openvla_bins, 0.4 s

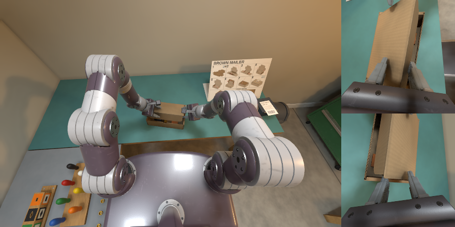R 90 -6 856, -44 2 90, -15 -99 -5, 46. L -81 -10 845, 46 24 85, -12 97 -21, 51. Base. Head -2 60. Camera 1624, 0 -50 -86

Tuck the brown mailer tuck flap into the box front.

187 129 101 123 143 123 80 132 135 144 126 127 130 173 128 128 128 128 128
